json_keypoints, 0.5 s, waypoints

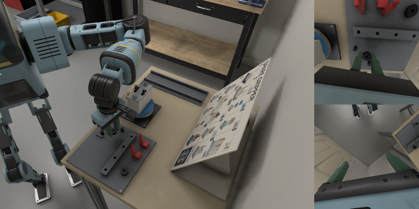R 429 -54 1186, 0 0 -100, 0 100 0, 110. L 423 355 901, 0 0 -100, 39 -92 0, 24. Base. Camera 904 254 1554, -59 34 -74, 47 88 3
{"right": {"points": [428.7, -54.5, 1306.0, 428.7, -119.4, 1185.9, 428.8, 10.6, 1186.0]}, "left": {"points": [422.9, 354.7, 1021.5, 431.4, 334.6, 901.5, 414.2, 375.0, 901.5]}, "base": [0.0, 0.0, 0.000]}

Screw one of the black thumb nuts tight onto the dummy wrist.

{"right": {"points": [428.5, -54.6, 1306.1, 428.5, -119.5, 1186.0, 428.6, 10.5, 1186.2]}, "left": {"points": [399.2, 397.9, 1120.4, 412.6, 387.2, 1000.4, 386.9, 408.9, 1000.3]}}
